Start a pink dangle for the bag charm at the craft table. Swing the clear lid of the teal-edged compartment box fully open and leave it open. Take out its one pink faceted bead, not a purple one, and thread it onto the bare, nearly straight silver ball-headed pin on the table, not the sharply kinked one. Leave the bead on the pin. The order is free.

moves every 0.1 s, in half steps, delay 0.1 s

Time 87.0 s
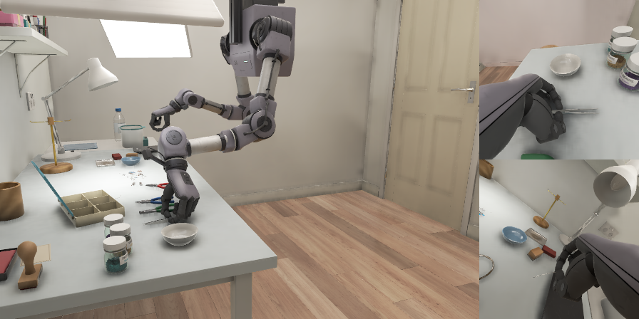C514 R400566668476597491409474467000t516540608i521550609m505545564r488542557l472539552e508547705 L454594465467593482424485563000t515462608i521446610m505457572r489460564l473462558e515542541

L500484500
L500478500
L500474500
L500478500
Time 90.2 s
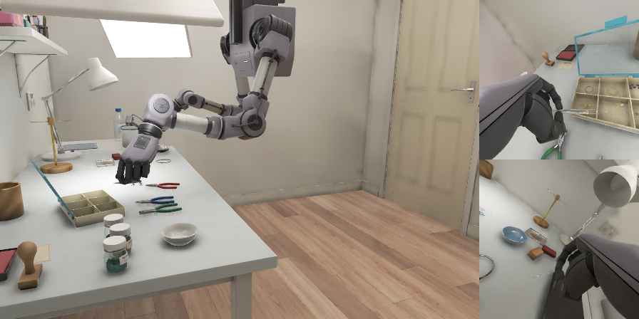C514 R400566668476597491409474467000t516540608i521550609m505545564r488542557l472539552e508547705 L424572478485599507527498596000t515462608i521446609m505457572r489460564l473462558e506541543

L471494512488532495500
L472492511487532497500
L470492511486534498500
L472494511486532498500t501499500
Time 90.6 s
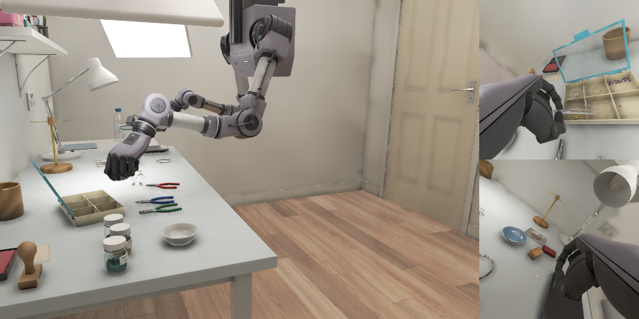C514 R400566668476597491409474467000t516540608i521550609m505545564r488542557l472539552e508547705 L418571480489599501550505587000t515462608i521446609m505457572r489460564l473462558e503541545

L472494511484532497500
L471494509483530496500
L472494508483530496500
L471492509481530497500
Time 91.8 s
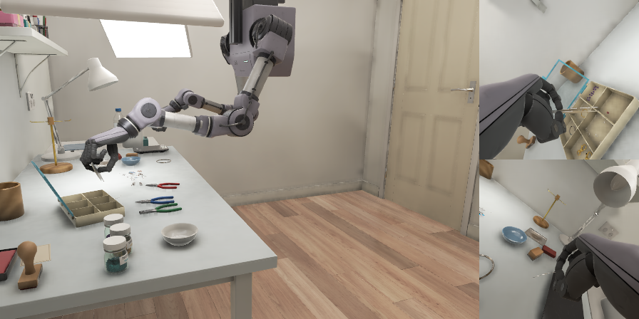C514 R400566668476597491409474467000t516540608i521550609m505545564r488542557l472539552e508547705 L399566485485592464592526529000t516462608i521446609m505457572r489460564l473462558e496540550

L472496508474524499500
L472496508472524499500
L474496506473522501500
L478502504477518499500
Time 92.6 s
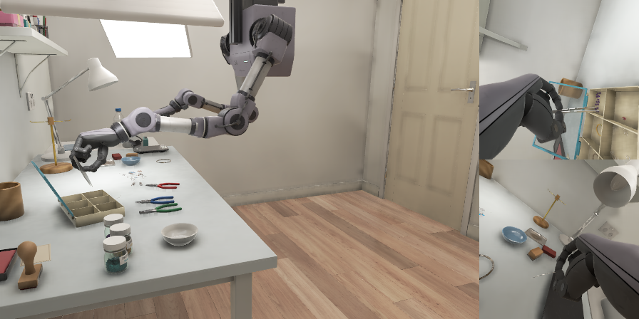C514 R400566668476597491409474467000t516540608i521550609m505545564r488542557l472539552e508547705 L389567486473577442596529493000t516462608i521446609m505457572r489460564l473462558e493540554

L500518500
hold
hold
L500500500
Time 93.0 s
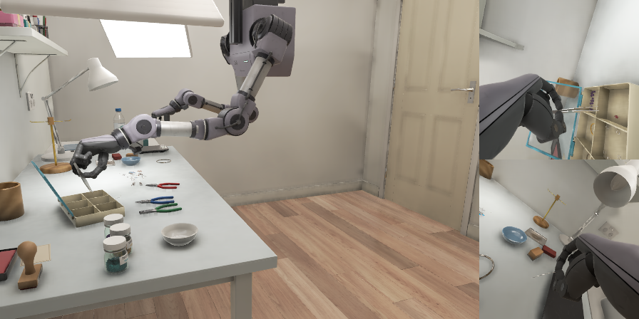C514 R400566668476597491409474467000t516540608i521550609m505545564r488542557l472539552e508547705 L389570486472577442595529493000t516462608i521446609m505457572r489460564l473462558e493540554

hold
L500500500498500499500
L500502500498504496500
L502506501499506492500
L503510503499508489500
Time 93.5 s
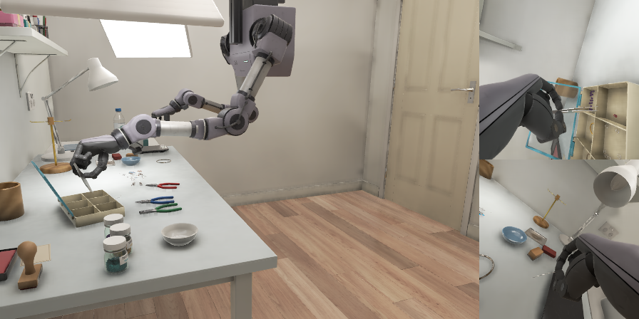C514 R400566668476597491409474467000t516540608i521550609m505545564r488542557l472539552e508547705 L389571486474577442596526491000t516462608i521446609m505457572r489460564l473462558e493540553

L503514503499508489500
L502518504501506493500
L502520504501502496500t500499499
L503520503
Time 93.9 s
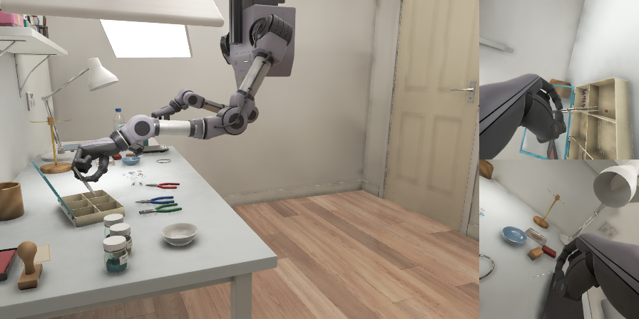C514 R400566668476597491409474467000t516540608i521550609m505545564r488542557l472539552e508547705 L390575487476579443597520487000t516462608i521446609m505457572r489460564l473462558e492539553

L502518501
L502514501
L500508503
L499506502
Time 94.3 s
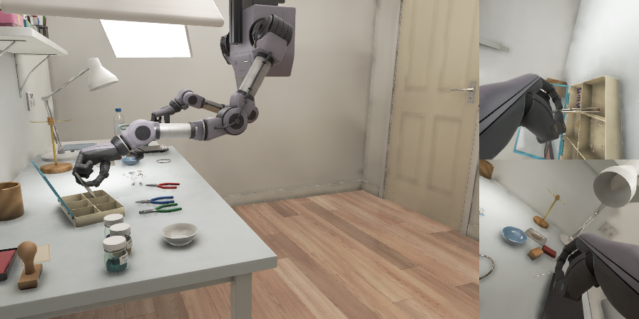C514 R400566668476597491409474467000t516540608i521550609m505545564r488542557l472539552e508547705 L390578488476579443597520487000t516462608i521446609m505457572r489460564l473462558e492539553

L500506500
L500504500
L500504500
hold
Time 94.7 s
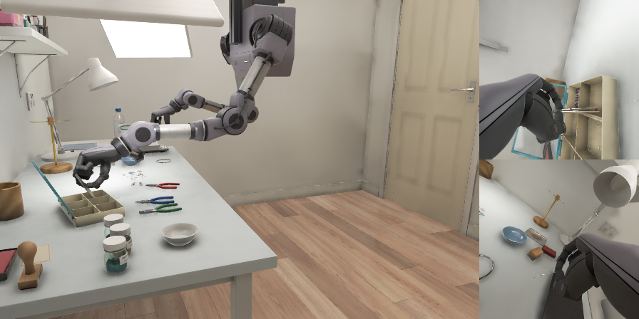C514 R400566668476597491409474467000t516540608i521550609m505545564r488542557l472539552e508547705 L390579488476579443597520487000t516462608i521446609m505457572r489460564l473462558e492539553

hold
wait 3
L498502499
L497502497
hold
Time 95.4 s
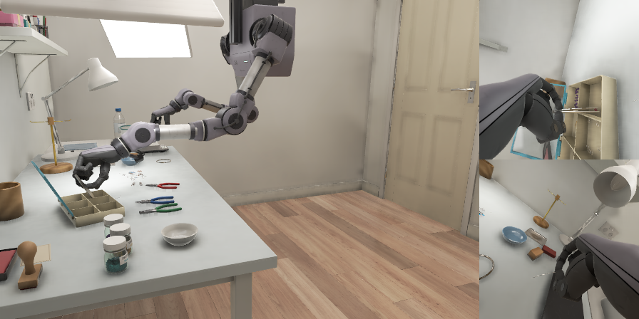C514 R400566668476597491409474467000t516540608i521550609m505545564r488542557l472539552e508547705 L390579487476579443597520487000t516462608i521446609m505457572r489460564l473462558e492539553

L498500499
L497502497
hold
hold
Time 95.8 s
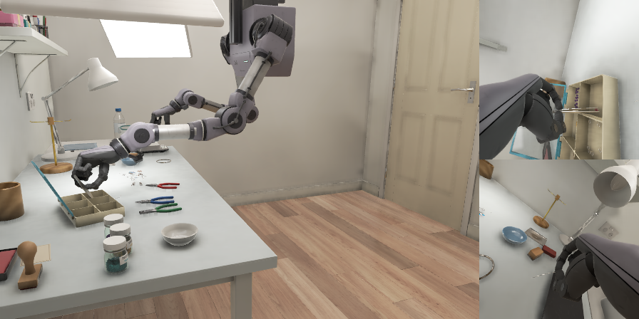C514 R400566668476597491409474467000t516540608i521550609m505545564r488542557l472539552e508547705 L389580487476579443597520487000t516462608i521446609m505457572r489460564l473462558e491539553

L498500499
hold
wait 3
L501500498
hold
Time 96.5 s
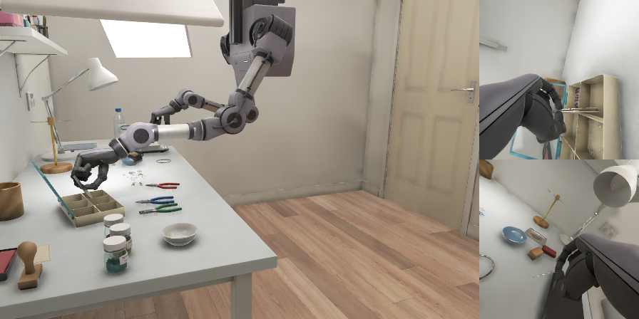C514 R400566668476597491409474467000t516540608i521550609m505545564r488542557l472539552e508547705 L389580487476579443597520487000t516462608i521446609m505457572r489460564l473462558e491538553

hold
hold
hold
Lt500498500i500501500m500500499r500500499l500500499
Li500502499m500500498r500500498l500500498
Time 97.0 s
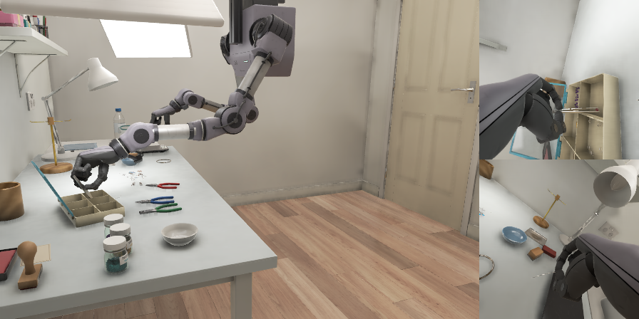C514 R400566668476597491409474467000t516540608i521550609m505545564r488542557l472539552e508547705 L389580487476579443597520487000t516462608i521446609m505457572r489460564l473462558e491538553

Lm500500497
Lt500498499r500499498l500499498
Lm500500498
hold
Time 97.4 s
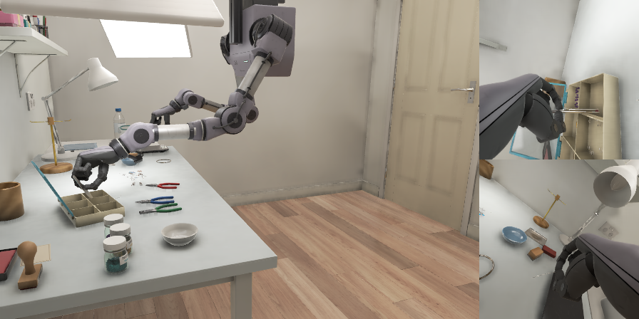C514 R400566668476597491409474467000t516540608i521550609m505545564r488542557l472539552e508547705 L389580487476579443597520487000t515461608i521447609m505457569r489459561l473461555e491538553

Lr500500499
hold
hold
L500498500
L500496500
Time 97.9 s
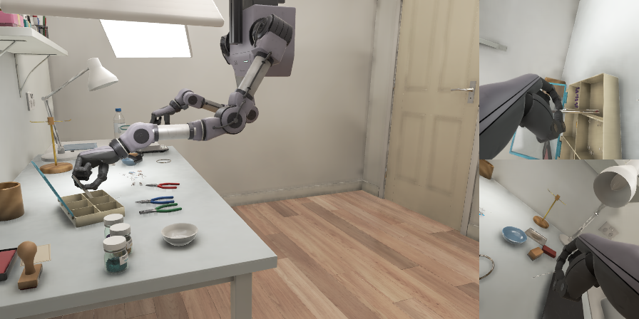C514 R400566668476597491409474467000t516540608i521550609m505545564r488542557l472539552e508547705 L389580487476579443597520487000t515461608i521447609m505457568r488459561l473461555e491538553

L500494500
L500492500
L499488502
L499482502
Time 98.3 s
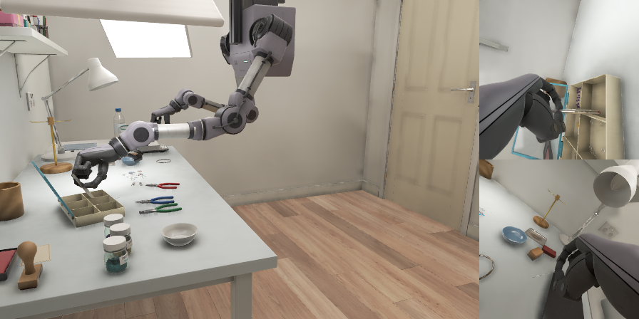C514 R400566668476597491409474467000t516540608i521550609m505545564r488542557l472539552e508547705 L389578487476579443597520487000t515461608i521447609m505457568r488459561l473461555e491538553

L500476503
L500474503
L499474504
L499476504
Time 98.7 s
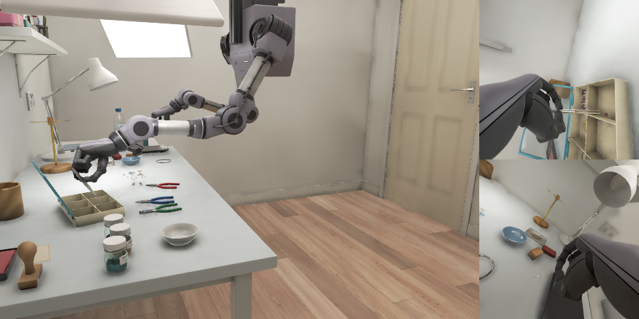C514 R400566668476597491409474467000t516540608i521550609m505545564r488542557l472539552e508547705 L389572487476579443597520487000t515461608i521447609m505457568r488459561l473461555e491539553

L499484502
L499490502
hold
hold
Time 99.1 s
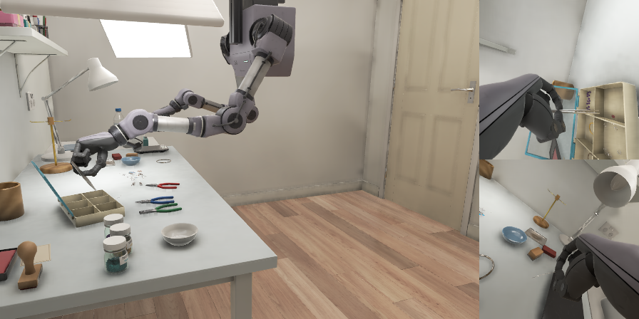C514 R400566668476597491409474467000t516540608i521550609m505545564r488542557l472539552e508547705 L389569488476579443597520487000t515461608i521447609m505457568r488459561l473461555e491539553

L500500500
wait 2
Lt500499500i500501500
Lr500500501
Lm500500501
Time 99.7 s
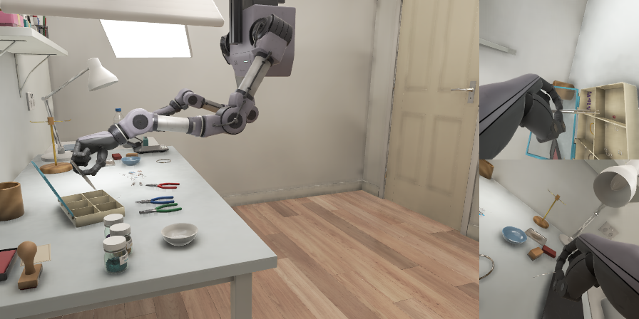C514 R400566668476597491409474467000t516540608i521550609m505545564r488542557l472539552e508547705 L389569488476579443597520487000t515461608i521446609m505457568r488459561l473461555e491539553

Lt500500499m500500502r500500502l500501501
hold
Li500501500r500501501
Lt500499500m500500501r500501501l500500501
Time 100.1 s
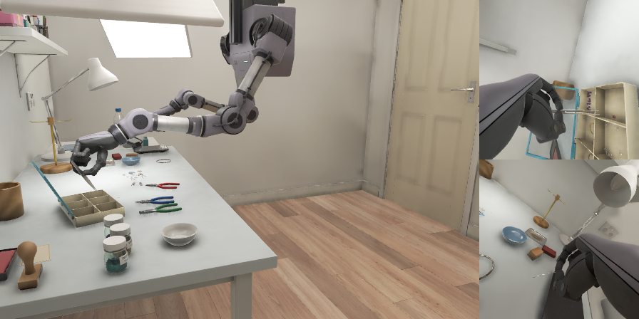C514 R400566668476597491409474467000t516540608i521550609m505545564r488542557l472539552e508547705 L389569488476579443597520487000t515462608i521447610m505457570r489459562l473462556e491539553

hold
Lm500500501l500500501
hold
Lm500500501r500500501
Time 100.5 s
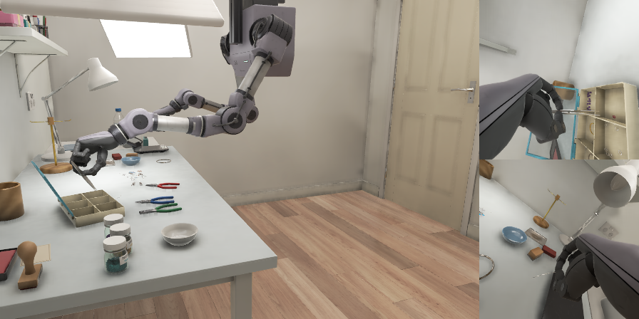C514 R400566668476597491409474467000t516540608i521550609m505545564r488542557l472539552e508547705 L389569488476579443597520487000t515462608i521446610m505457572r489460564l473462557e491539553

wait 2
L500500500502504501500
L498502499500506503500
L498504499502510504500
L497504497505516504500
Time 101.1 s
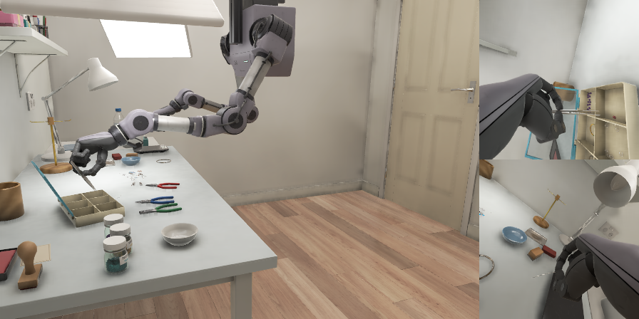C514 R400566668476597491409474467000t516540608i521550609m505545564r488542557l472539552e508547705 L388570488472579445596522483000t515462608i521446610m505457572r489460564l473462557e492539552

L497502497503518505500
L497502497503516505500
L496504499503518505500
L496504499503518505500
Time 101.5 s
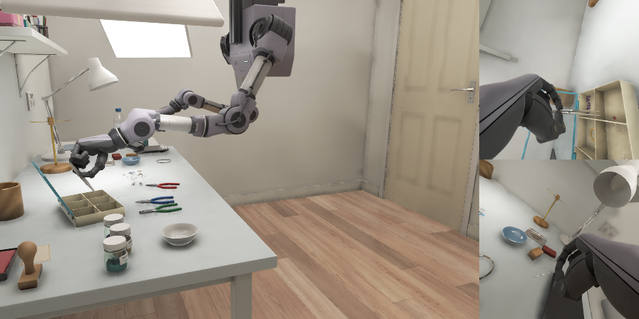C514 R400566668476597491409474467000t516540608i521550609m505545564r488542557l472539552e508547705 L387571488461579452591526469000t515462608i521446610m505457572r489460564l473462557e494538547

L495504496505516504500i500501499
L497506497505514504500t501500500
L500510497503510503500
L501514498502506501500
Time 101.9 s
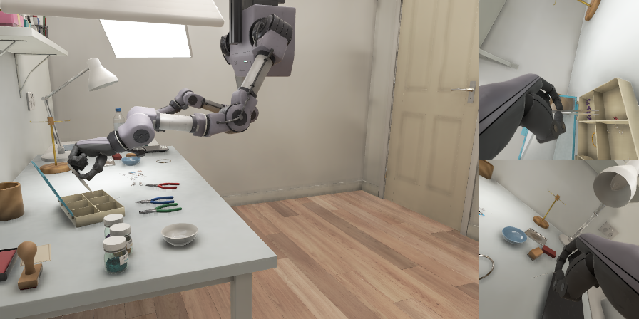C514 R400566668476597491409474467000t516540608i521550609m505545564r488542557l472539552e508547705 L386572487455579458588529462000t515462608i521447610m505457572r489460564l473462557e495536542

L503514497
L503516497
L501514498
L500512500
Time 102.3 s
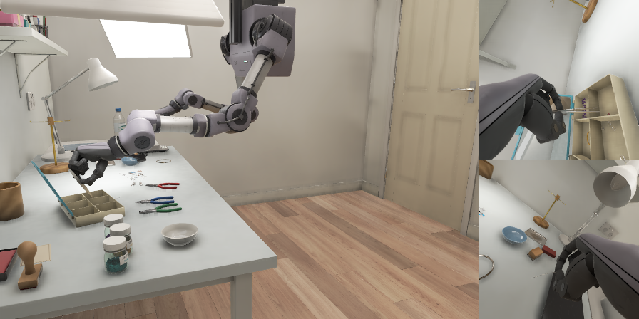C514 R400566668476597491409474467000t516540608i521550609m505545564r488542557l472539552e508547705 L387575487455579458587530461000t516462608i521447610m505457572r489460564l473462557e495536542

L500510500
L500506500
hold
hold
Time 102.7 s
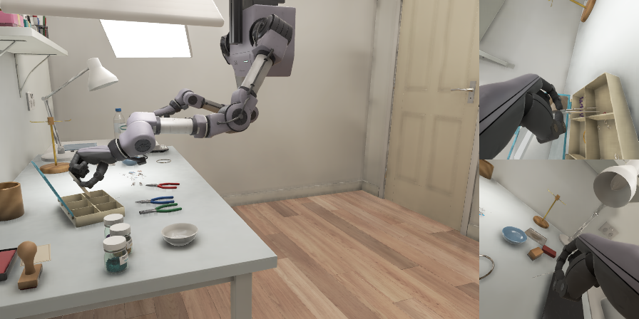C514 R400566668476597491409474467000t516540608i521550609m505545564r488542557l472539552e508547705 L386577487455579458587529461000t516462608i521447610m505457572r489460564l473462557e494536542

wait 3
L500502500
hold
L501502498
L503502497
hold
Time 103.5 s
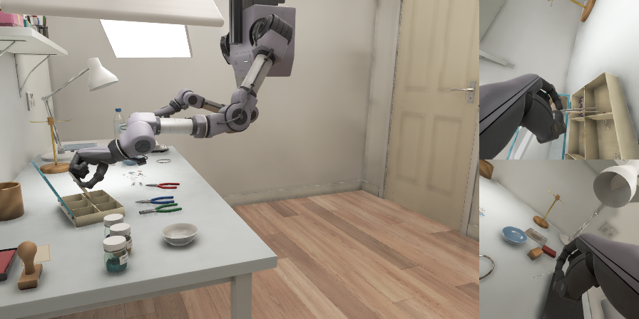C514 R400566668476597491409474467000t516540608i521550609m505545564r488542557l472539552e508547705 L387577487455579458587530461000t516462608i521447610m505457572r489460564l473462557e494536542

L504502498
L504502498
L503504497
hold
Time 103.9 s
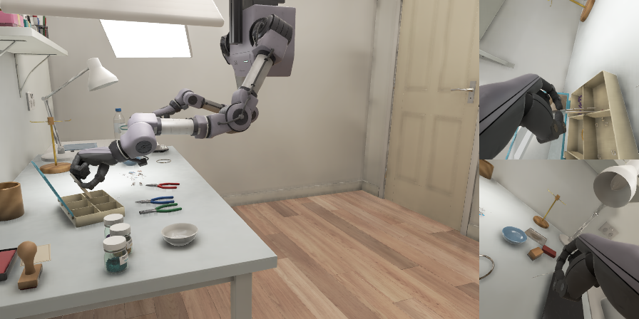C514 R400566668476597491409474467000t516540608i521550609m505545564r488542557l472539552e508547705 L387578486455579458587529461000t516462608i521447610m505457572r489460564l473462557e495536541

L501500498
L501500498
hold
hold
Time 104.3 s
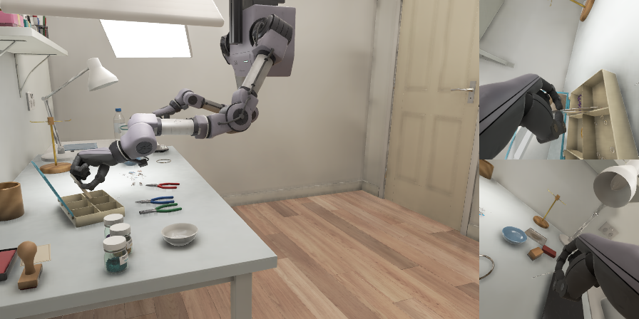C514 R400566668476597491409474467000t516540608i521550609m505545564r488542557l472539552e508547705 L388578486455579458587529461000t516462608i521447610m505457572r489460564l473462557e495536541

L500500500
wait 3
L500502500
hold
L503502500
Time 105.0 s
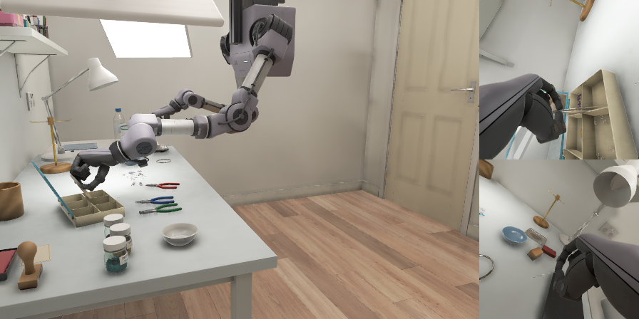C514 R400566668476597491409474467000t516540608i521550609m505545564r488542557l472539552e508547705 L388579486455579458587529461000t516462608i521447610m505457572r489460564l473462557e495536541

L503502500
L502504501
hold
L500504503
